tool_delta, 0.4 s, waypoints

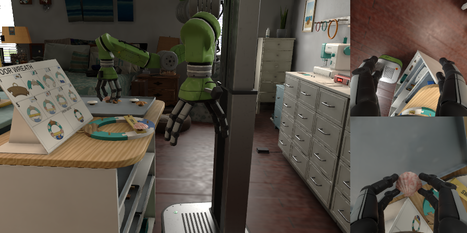R -312 280 1336, 0 100 0, 86 0 -51, 42, tips 18 -29 147, 18 30 147, -18 28 146, -18 -28 147. L 59 239 699, 0 100 0, -91 0 -42, 126, tips 18 74 147, 18 -74 147, -18 -74 147, -18 74 147. Base. Camera 359, 0 26 96, 100 -1 0

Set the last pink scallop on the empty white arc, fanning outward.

R455605500499500472486t500503499i500496499m500497499r500502499 L500500500 B500501500
